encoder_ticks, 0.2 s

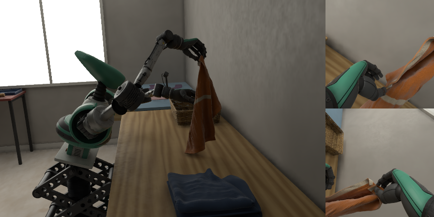R joints 147 38 -78 79 91 -63 -11, 633 -106 1262, 67 -2 -74, 49 76 42, 0, tips 21 46 121, 21 65 127, 4 57 125, -12 53 122, -27 56 109. L joints 108 37 -73 117 28 -65 147, 624 -45 1052, 50 -82 -27, -86 -52 -1, 28, tips 15 -25 125, 21 -68 126, 4 -68 126, -12 -69 122, -28 -71 109. Torso joints 103. Base. Camera 340 -1576 1393, 7 97 -24, 100 -8 -4
3723,2481,1163,2946,3081,1327,1926,0,21,46,121,21,65,127,4,57,125,-12,53,122,-27,56,109,3275,2465,1217,3375,2363,1307,3725,28,15,-25,125,21,-68,126,4,-68,126,-12,-69,122,-28,-71,109,103,0,0,2048

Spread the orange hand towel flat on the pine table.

3723,2481,1163,2946,3081,1326,1926,0,19,69,109,20,41,118,4,50,121,-12,54,122,-27,56,109,3275,2445,1216,3352,2356,1310,3723,28,15,-25,125,21,-68,126,4,-68,126,-12,-69,122,-28,-71,109,103,0,0,2048
